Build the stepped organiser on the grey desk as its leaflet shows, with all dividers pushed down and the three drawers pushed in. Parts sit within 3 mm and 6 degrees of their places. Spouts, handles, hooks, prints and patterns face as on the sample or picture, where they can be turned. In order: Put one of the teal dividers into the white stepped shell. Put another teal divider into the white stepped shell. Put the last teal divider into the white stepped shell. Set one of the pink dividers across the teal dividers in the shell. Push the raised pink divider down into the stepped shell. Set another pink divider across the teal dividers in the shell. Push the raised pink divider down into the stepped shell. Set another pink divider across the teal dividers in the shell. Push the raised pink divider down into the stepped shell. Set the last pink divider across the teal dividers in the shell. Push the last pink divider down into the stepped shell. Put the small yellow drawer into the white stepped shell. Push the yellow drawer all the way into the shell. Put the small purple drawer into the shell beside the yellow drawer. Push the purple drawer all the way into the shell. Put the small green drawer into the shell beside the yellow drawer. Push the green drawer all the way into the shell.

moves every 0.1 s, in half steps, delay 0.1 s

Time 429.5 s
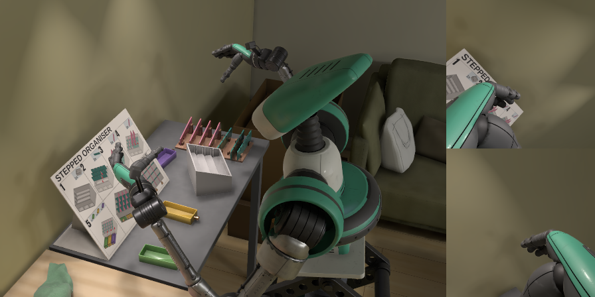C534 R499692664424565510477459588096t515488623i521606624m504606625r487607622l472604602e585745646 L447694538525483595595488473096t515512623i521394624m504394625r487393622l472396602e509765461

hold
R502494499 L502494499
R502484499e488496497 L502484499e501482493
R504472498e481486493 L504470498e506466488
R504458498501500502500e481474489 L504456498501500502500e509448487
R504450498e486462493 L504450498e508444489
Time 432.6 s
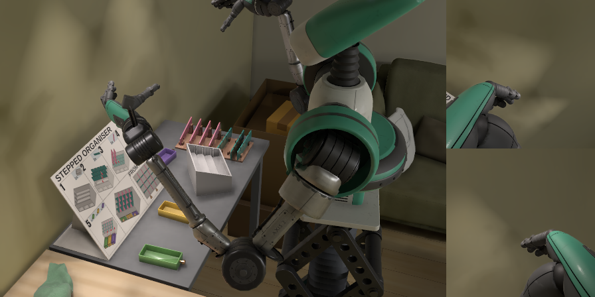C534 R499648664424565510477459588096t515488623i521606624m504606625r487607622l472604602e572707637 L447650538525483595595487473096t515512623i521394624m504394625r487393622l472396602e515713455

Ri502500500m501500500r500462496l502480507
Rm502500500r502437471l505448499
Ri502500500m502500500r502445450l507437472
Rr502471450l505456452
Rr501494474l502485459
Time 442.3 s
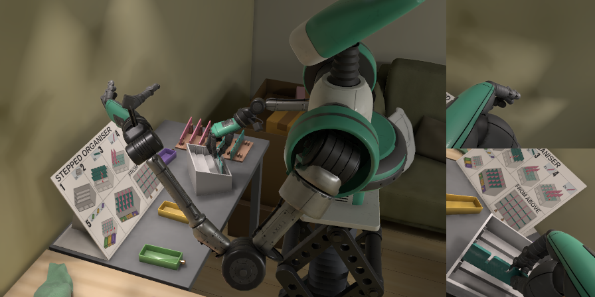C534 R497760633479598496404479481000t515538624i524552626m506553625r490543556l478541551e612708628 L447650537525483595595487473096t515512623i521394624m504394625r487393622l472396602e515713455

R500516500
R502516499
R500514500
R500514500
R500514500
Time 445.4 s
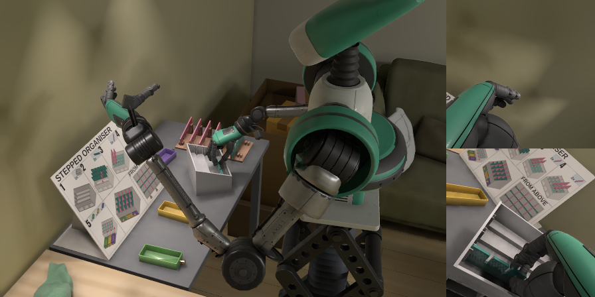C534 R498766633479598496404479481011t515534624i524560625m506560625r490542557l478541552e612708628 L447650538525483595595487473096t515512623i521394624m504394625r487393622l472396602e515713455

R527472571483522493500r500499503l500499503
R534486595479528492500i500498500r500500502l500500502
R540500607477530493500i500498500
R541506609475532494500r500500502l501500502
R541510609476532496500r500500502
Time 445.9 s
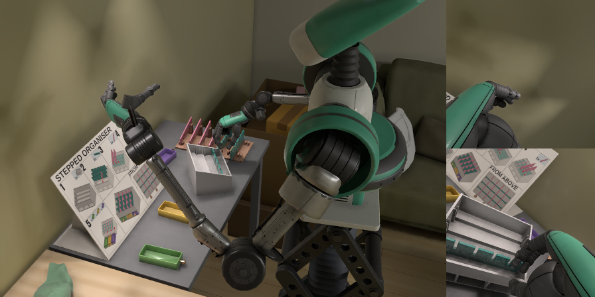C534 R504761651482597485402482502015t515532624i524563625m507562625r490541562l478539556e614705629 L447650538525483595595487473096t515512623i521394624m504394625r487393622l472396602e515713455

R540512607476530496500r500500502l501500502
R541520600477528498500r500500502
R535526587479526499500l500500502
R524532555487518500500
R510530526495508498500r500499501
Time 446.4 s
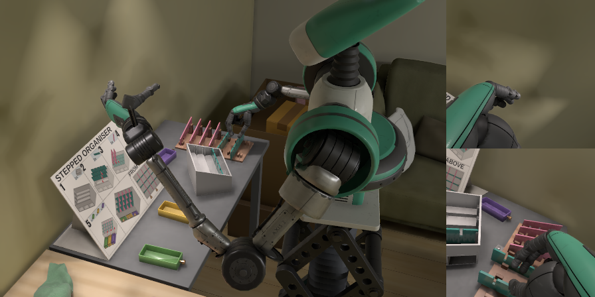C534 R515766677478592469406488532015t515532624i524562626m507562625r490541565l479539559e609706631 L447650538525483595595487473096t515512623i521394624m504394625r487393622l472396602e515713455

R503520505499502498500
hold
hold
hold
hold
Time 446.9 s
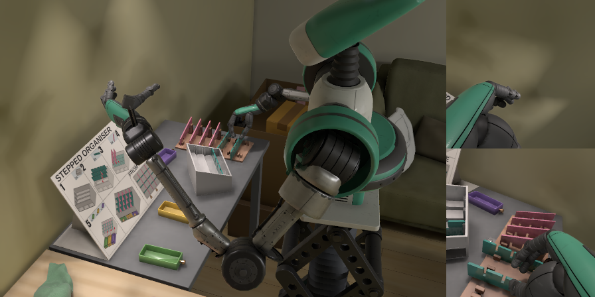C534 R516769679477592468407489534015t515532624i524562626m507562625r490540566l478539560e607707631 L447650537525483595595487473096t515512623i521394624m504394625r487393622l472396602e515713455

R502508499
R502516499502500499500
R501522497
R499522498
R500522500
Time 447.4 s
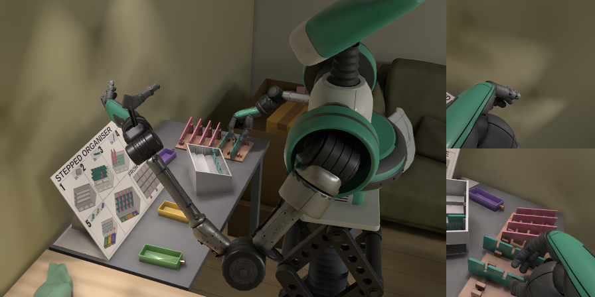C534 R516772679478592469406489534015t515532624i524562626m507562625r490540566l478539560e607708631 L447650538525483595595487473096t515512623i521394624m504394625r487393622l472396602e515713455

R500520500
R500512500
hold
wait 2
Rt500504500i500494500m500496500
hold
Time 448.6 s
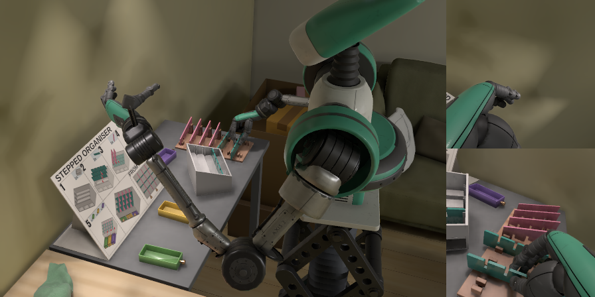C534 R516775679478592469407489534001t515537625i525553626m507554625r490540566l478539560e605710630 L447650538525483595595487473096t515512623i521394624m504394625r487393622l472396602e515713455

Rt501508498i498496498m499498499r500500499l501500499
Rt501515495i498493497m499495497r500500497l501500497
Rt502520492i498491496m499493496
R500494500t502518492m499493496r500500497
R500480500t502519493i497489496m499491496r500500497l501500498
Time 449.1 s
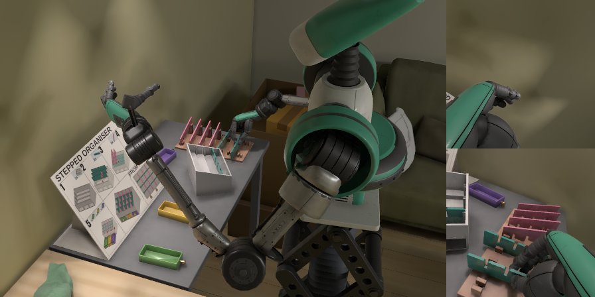C534 R516775679478592469407489534000t515539624i524553626m506553625r490540563l479539557e605709630 L447650538525483595595487473096t515512623i521394624m504394625r487393622l472396602e515713455

R497464495500498500500l501500498
R490452483500492500500r500500497l500500498
R477448462499486498500m500492496r500500497l500500498
R462448438499478498500
R453452420500472500500r500501497l500501498
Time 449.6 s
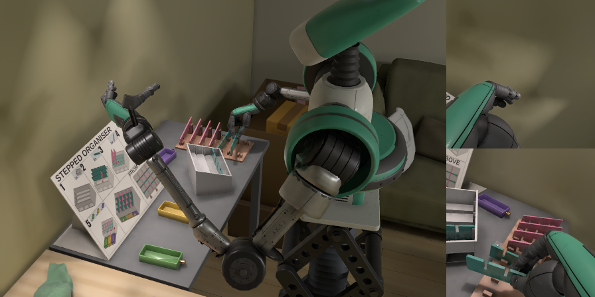C534 R513766674481593467404490528000t515539625i524552626m506553625r490540559l479540554e608707631 L447650538525483595595487473096t515512623i521394624m504394625r487393622l472396602e515713455

R451458415498470501500e492488515
R450462413498470501500
R447464412498470501500r500501499l500501498
R449466411500470500500
R448468410500472500500
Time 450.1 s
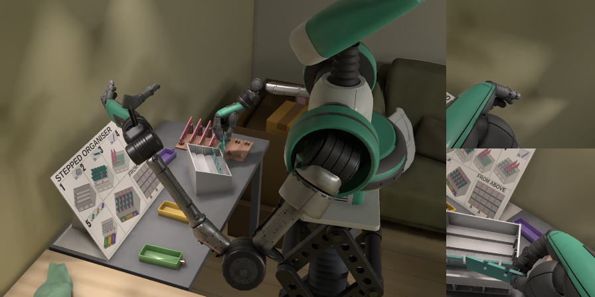C534 R499755650491593463400490500000t515539625i524552626m507553625r490541557l478541551e604704636 L447650538525483595595487473096t515512623i521394624m504394625r487393622l472396602e515713455

R449476411500472500500r499501499
R451484415498474501500
R462494434498478501500
R477508462500486500500
R490514485
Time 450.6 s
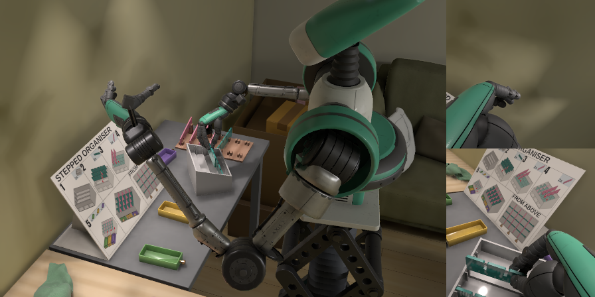C534 R490752632499593462402491481000t515539625i524552626m507553625r490542556l478541551e596705638 L447650537525483595595487473096t515512623i521394624m504394625r487393622l472396602e515713455

hold
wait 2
R500500500
hold
R500504500499502498500
R500506500501504497500
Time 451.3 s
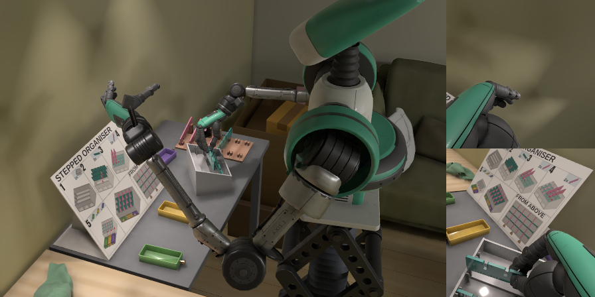C534 R489754631499593463403491480000t515539625i524552626m507553625r490542556l478541551e594706637 L447650538525483595595487473096t515512623i521394624m504394625r487393622l472396602e515713455

R502508499501506497500
R502508499501506497500
R503510501
R500512500
R500512500
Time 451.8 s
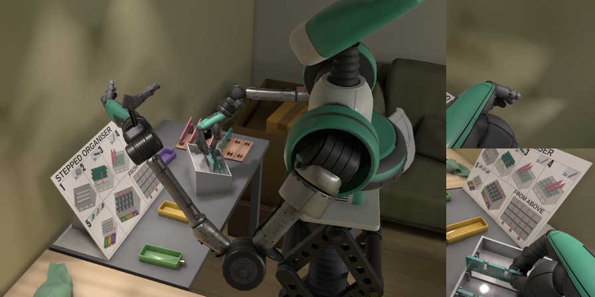C534 R489756632499593463402493484000t515539625i524552626m507553625r490542556l478541551e594706637 L447650538525483595595487473096t515512623i521394624m504394625r487393622l472396602e515713455

R500512500
R502514499
R500516500
R500518500
R500516500
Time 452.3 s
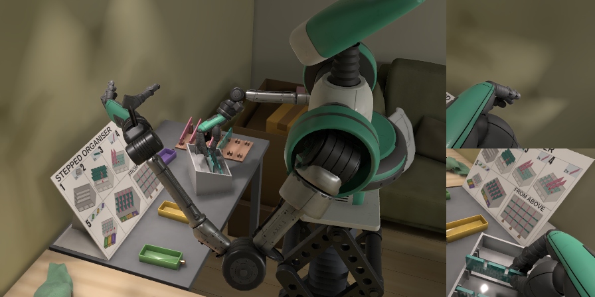C534 R489759632499593463402493484000t515539625i524552626m507553625r490542556l478541551e594707636 L447650537525483595595487473096t515512623i521394624m504394625r487393622l472396602e515713455

R502516499
R500516500
R500516500
R500516500
R500516500
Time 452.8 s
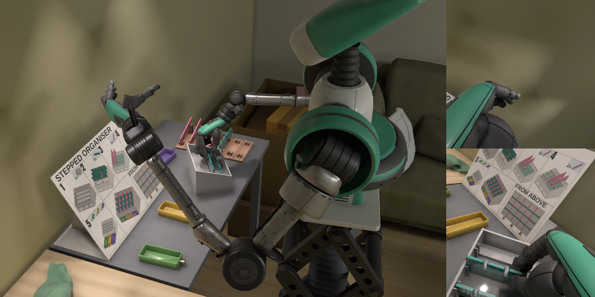C534 R489762631499593463402493483000t515539625i524552626m507553625r490542556l478541551e593708635 L447650537525483595595487473096t515512623i521394624m504394625r487393622l472396602e515713455

R500516500
R501514497
R501514497
R502516499
R502518499
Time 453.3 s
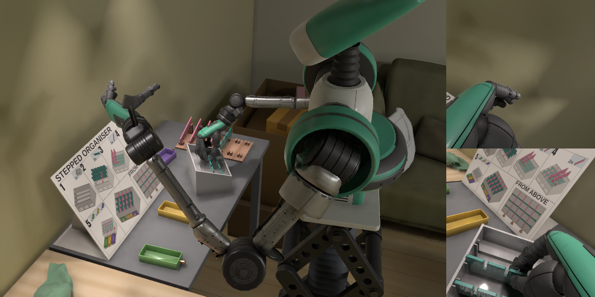C534 R489764632499593463402493484000t515539625i524552626m507553625r490542556l478541551e593709635 L447650537525483595595487473096t515512623i521394624m504394625r487393622l472396602e515713455

R501518497
R501516497
R500516500
R502520499
R500500500
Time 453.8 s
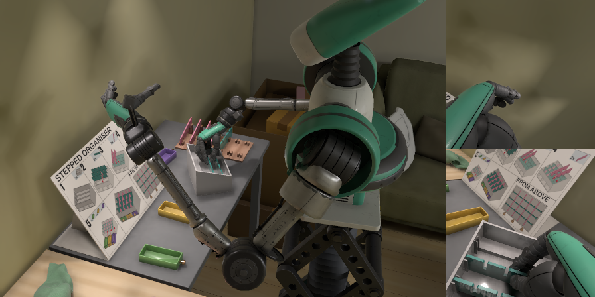C534 R489766632499593463402492484000t515539625i524552626m507553625r490542556l478541551e592710634 L447649537525483595595487473096t515512623i521394624m504394625r487393622l472396602e515713455

hold
hold
hold
hold
hold
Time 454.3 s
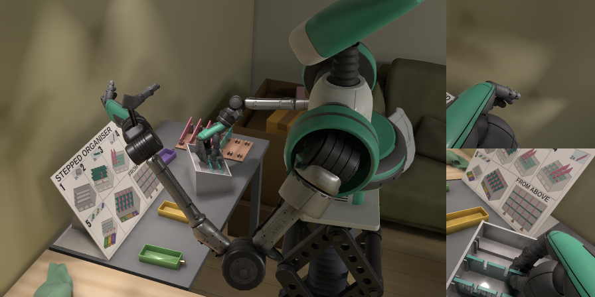C534 R489766632499593463402493484000t515539625i524552626m507553625r490542556l478541551e592710634 L447650538525483595595487473096t515512623i521394624m504394625r487393622l472396602e515713455

R502502499t501512496i498494498m499495498r500501500
Rt500502500i500499500m500499500r500501500
R504502500t500499500i500501500m500501500r500499500
Rt500498500i500501500m500501500r500499500
R504502500t500498499i500503500m500502499
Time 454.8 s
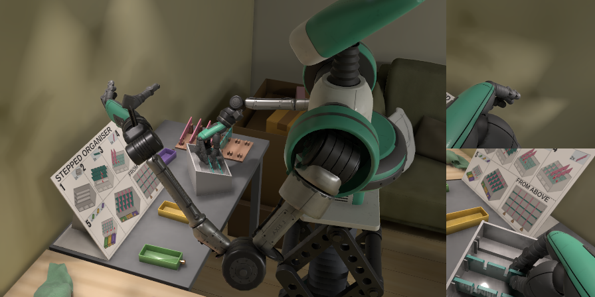C534 R490766632499593463402493484002t515537625i524553626m507555626r490542556l478541551e593710634 L447650537525483595595487473096t515512623i521394624m504394625r487393622l472396602e515713455

R504498500t500497499m500502499
R503486501t500493500i500510499m500507499r500499502l500499501
R501472502t500496500i500512499m500507499r500499503l500499503
R506460517499506503500i499507498m500506500r500499507l501498506
R512460534499514507500i499501500m500502501
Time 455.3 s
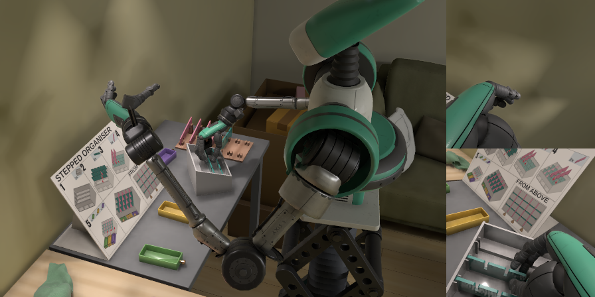C534 R490764632499593463402493483014t515532624i524562626m507561625r490541558l478540552e594709635 L447650538525483595595487473096t515512623i521394624m504394625r487393622l472396602e515713455

R520476561500524513500i500497500m500499501r500500505
R525492581500530518500r500501503l500500502
R530504590499534521500r500500502l500500502
R529508593501534520500r500500502
R528512591503534521500l501500502
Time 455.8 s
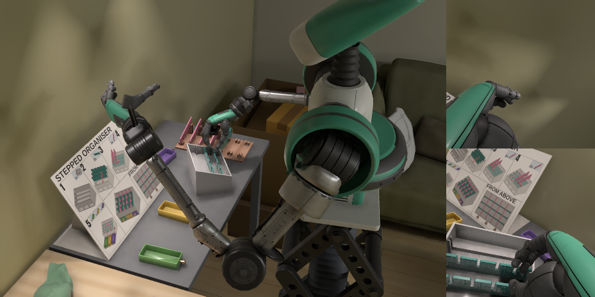C534 R494759647481591464402481504015t515532624i524562625m507562626r490541565l478539558e603708632 L447650538525483595595487473096t515512623i521394624m504394625r487393622l472396602e515713455

R527514589503534521500
R529518588503534521500
R529520588504530518500
R524526588503522512500
R521532581
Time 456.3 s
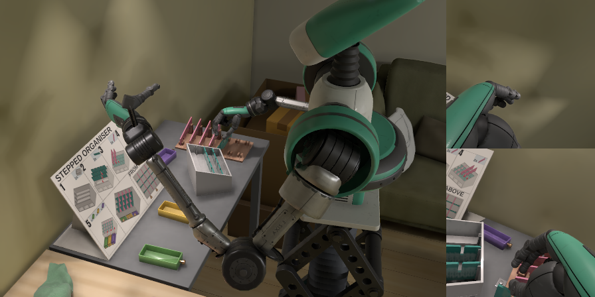C534 R501762673454586476413462532015t515532624i524562625m507562625r490540566l479539560e604715623 L447650537525483595595487473096t515512623i521394624m504394625r487393622l472396602e515713455

R513534556
R506532526
R500520504
hold
hold
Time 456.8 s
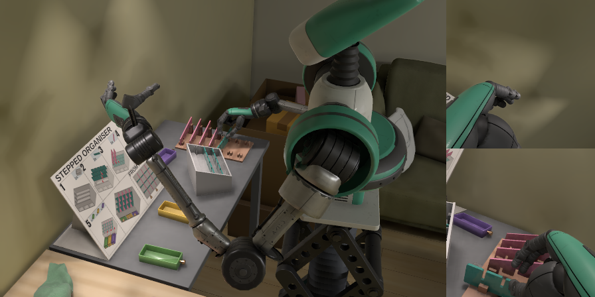C534 R503769682453585477414461534015t515532624i524562625m507562625r490540566l479539560e598716625 L447650538525483595595487473096t515512623i521394624m504394625r487393622l472396602e515713455

hold
R500500500
R501504502
R501512502501502502500
R501518502499502503500
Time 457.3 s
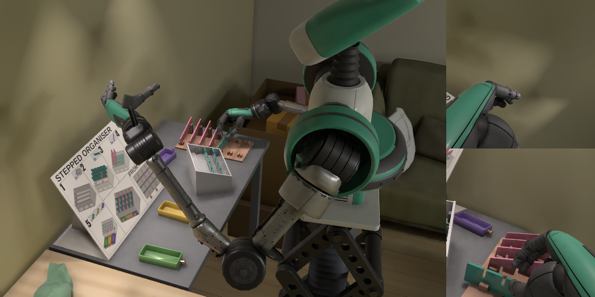C534 R503770682453585478414461534015t515532624i524562625m507562625r490540566l479539560e598716625 L447650538525483595595487473096t515512623i521394624m504394625r487393622l472396602e515713455

R501522502
R501524502
R500522500
R499516498
hold
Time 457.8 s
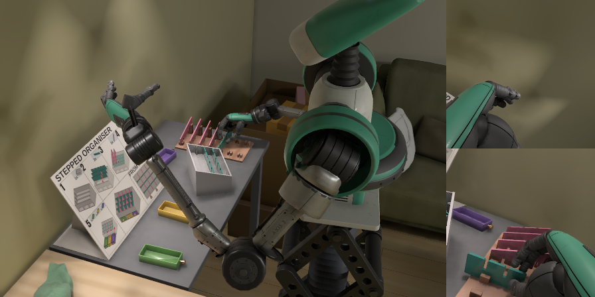C534 R503776683452585478415461534015t515532624i524562625m507562625r490540566l479539560e594718624 L447650538525483595595487473096t515512623i521394624m504394625r487393622l472396602e515713455

hold
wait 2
Rt500502500i500497500m500497500
Rt500504500i500495500m500494500
Rt500504500
Rt500504500i499495500m500494500
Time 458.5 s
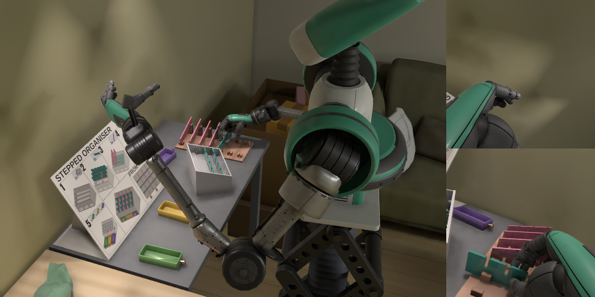C534 R503776683452585478415461534008t515535624i524558625m507557626r490540566l479539560e594718624 L447650538525483595595487473096t515512623i521394624m504394625r487393622l472396602e515713455

Rt500504500i499495500m500494500
Rt500504500i500495500m500494500
Rt500499500i500494500
Rt501507498i499497499m499497498r500500499l500500499
Rt501514495i498495497m499495496r500500497l500500497
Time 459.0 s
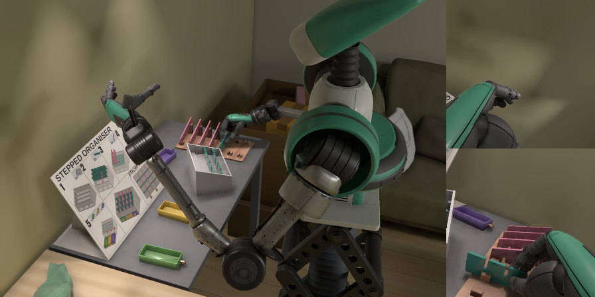C534 R503776683452585478415461534002t515535625i524553626m507552626r490540566l479539560e594718624 L447650537525483595595487473096t515512623i521394624m504394625r487393622l472396602e515713455

Rt502521492i498494496m499493495
R500498500r500500497
R504486500i498491497m499491496r500500497l501501497
R506472499500498500500
R508454494501496497500r500500497
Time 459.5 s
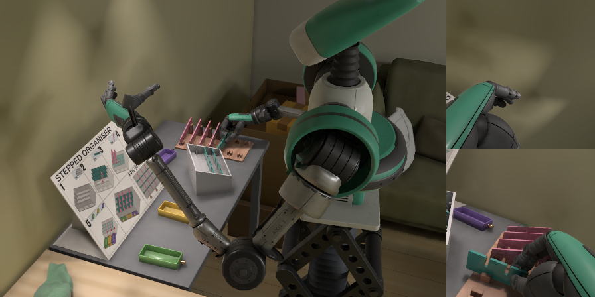C534 R504773683452585478415461534000t515539624i523553625m507552625r490540561l479540555e596717624 L447650538525483595595487473096t515512623i521394624m504394625r487393622l472396602e515713455

R505438487500490496500r500500497l500500498e540476519
R494424469498484492500e542466528
R479420452497478488500r500501497l500500498
R470428432497474488500
R464438424497474488500
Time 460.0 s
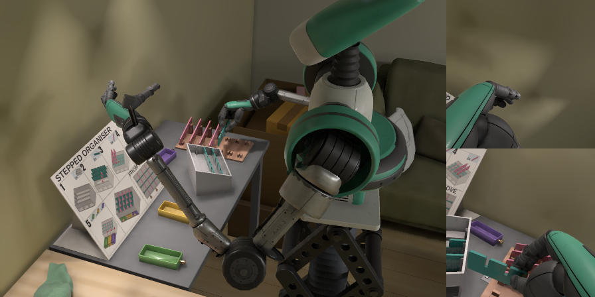C534 R503758675461588472409467524000t515539624i523553626m507552625r490541558l479540553e604711628 L447650538525483595595487473096t515512623i521394624m504394625r487393622l472396602e515713455

R459448415497474488500r500501499l500501499
R456456412498474487500
R454466409500474487500
R453472407500472487500r499501499l500501499e469478533
R452480405498474487500e461482530
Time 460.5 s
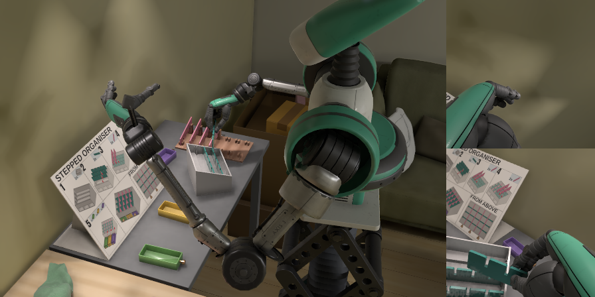C534 R492747650481591464402480500000t515539624i523553626m507552625r490542557l478541551e601704637 L447650538525483595595487473096t515512623i521394624m504394625r487393622l472396602e515713455

R452490405498474487500e452488525
R455506411501476488500
R461520423502478490500
R477528451501484493500
R490528478
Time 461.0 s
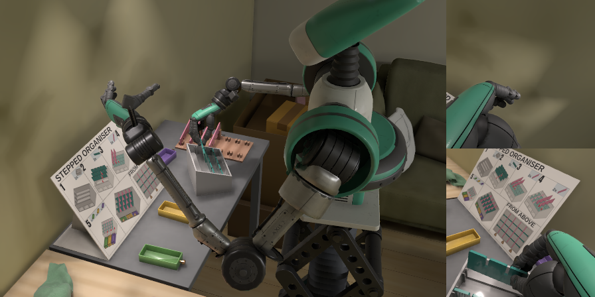C534 R483749631497593462402489482000t515539624i523553626m507552625r490542556l478542551e591703640 L447650538525483595595487473096t515512623i521394624m504394625r487393622l472396602e515713455

R498518496500496500500
R502508499
hold
R500500500
hold
R500500500499500503500t501517493r500501500
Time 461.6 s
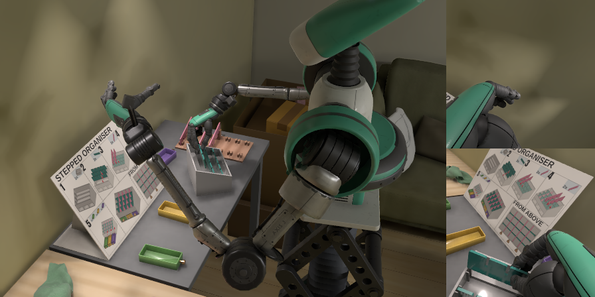C534 R482752630498593462403490479000t515539624i523553626m507552625r490542556l478542551e588705639 L447650537525483595595487473096t515512623i521394624m504394625r487393622l472396602e515713455

R502502499499500507500
R504506500497500512500
R504508500496498520500
R504508500496498520500
R503508501498498514500
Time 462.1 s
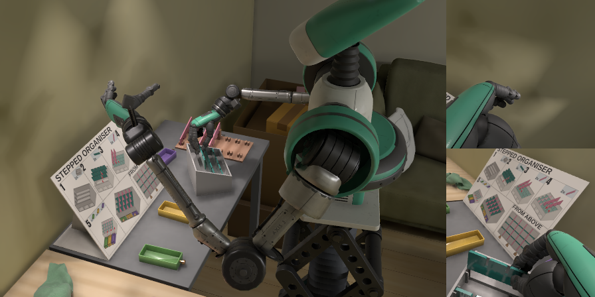C534 R482753630488591460405478478000t515538624i523553626m507552625r490543556l478542551e591708636 L447650538525483595595487473096t515512623i521394624m504394625r487393622l472396602e515713455

R502510499
R500510500499500503500
R499510498
R500510500
R500512500
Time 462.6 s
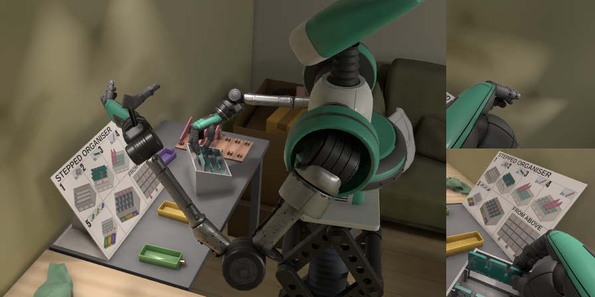C534 R482755630485590459406474478000t515539624i523553626m507552625r490543556l478542551e592710634 L447650538525483595595487473096t515512623i521394624m504394625r487393622l472396602e515713455

R502514499
R501516502498500501500
R501518502499500503500
R501518502500500504500
R501518502500500504500
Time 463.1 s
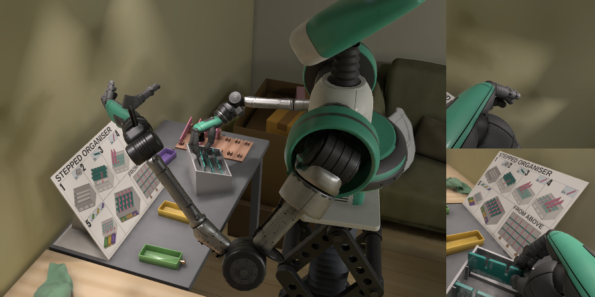C534 R483758629483590459406472478000t515539624i523553626m507552625r490543556l478542551e592711633 L447650537525483595595487473096t515512623i521394624m504394625r487393622l472396602e515713455

R501518502
R498500501t500516494
R498498501
hold
hold
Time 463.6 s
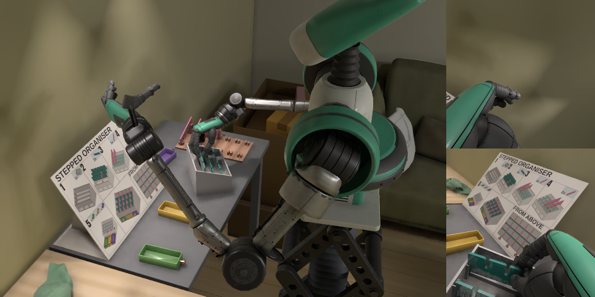C534 R483758630482589458407471478000t516539624i523554626m507552626r490543556l478542551e592712632 L447650538525483595595487473096t515512623i521394624m504394625r487393622l472396602e515713455

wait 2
R499502503t499517494i498490496m499490495
Rt501529487i497484493m498485491l500500501
R499506503t503537479i496480489m497480487
R499508503t503537479
R498510501t503538478i494479489m497479486l501500500
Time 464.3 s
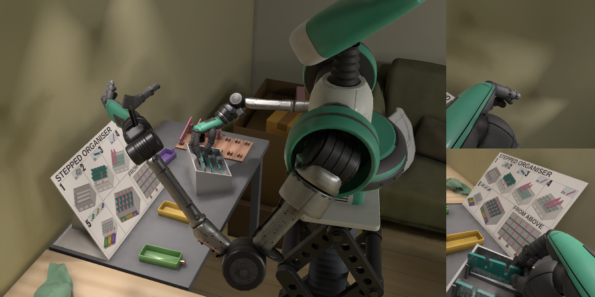C534 R483758630482589458407471478000t516540624i524553625m507552625r490543556l478542551e592712632 L447649537525483595595487473096t515512623i521394624m504394625r487393622l472396602e515713455

R498514501t503537479
R498520501
R498524501
R498524501
R500518500
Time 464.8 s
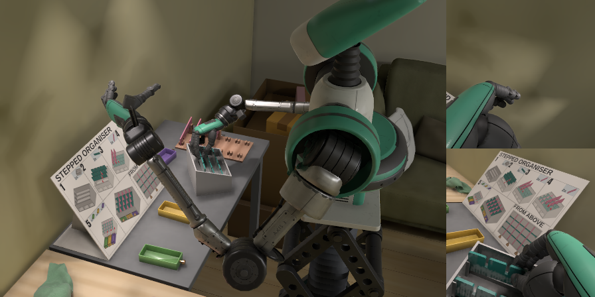C534 R482761630482589458407471478000t516541623i523554625m507552626r490543556l478542551e591713631 L447650537525483595595487473096t515512623i521394624m504394625r487393622l472396602e515713455

R500518500
R500518500500500500500
R500518500
R500518500
R500518500
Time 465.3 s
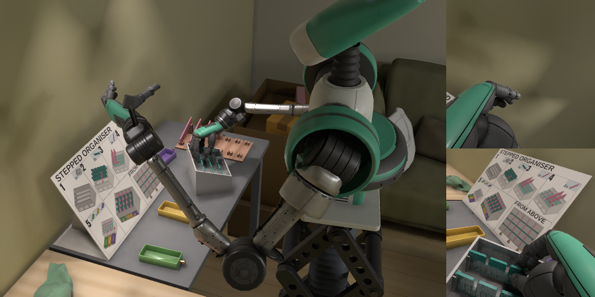C534 R483764630482589458407471478000t516541623i523554625m507552626r490543556l478542551e590714630 L447649537525483595595487473096t515512623i521394624m504394625r487393622l472396602e515713455

R499520498
R499522498
R499524498t502536480m497478486
R499528498
R496502502500500500500t505538477m497479486
